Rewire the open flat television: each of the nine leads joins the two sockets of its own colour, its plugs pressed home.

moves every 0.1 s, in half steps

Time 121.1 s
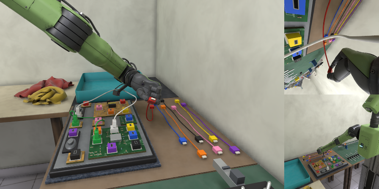C518 R505549386507495400592539505007t514532624i515562626m507545563r490543556e453499379

R515444539494452499500
R513440543496452497500
R507444540496460497500t500510497i502490497
R503460529496474497500t500508498i501491498
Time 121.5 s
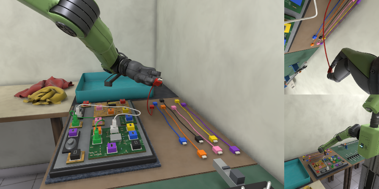C518 R509537394539492408586539533007t514532624i515562626m507545563r490543556e460489372

R499480516496486497500
R499492506498494500500
Ri502491497
hold
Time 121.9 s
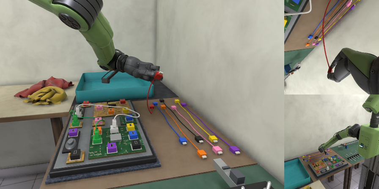C518 R510535397546490412583539539007t513532624i515562626m507545563r490543556e462486372

hold
hold
hold
R500500498
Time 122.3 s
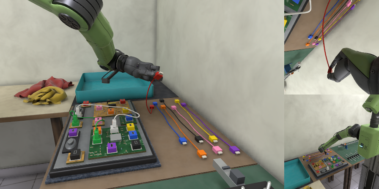C518 R510535397545490411584539539007t513531624i516562625m507545563r490543556e462486372

hold
hold
hold
hold
R489498518515500497500
